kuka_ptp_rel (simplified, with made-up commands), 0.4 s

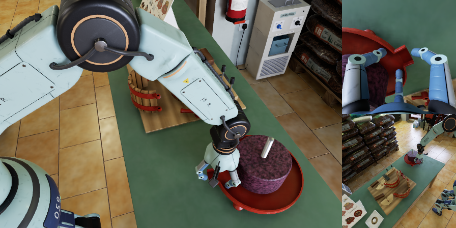R joints 4 50 89 1 34 -116, 543 -36 812, 1 0 -100, -36 93 0, 63, tips 0 -40 147, 34 20 147, -34 20 146. Torso joints 303. Base. Camera 322 -356 1491, 17 65 -74, 96 -29 -3

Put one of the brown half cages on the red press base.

PTP_REL {A1 -0.13, A2 -2.13, A3 5.03, A4 0.08, A5 -2.97, A6 0.04}
GRIP(63.7)
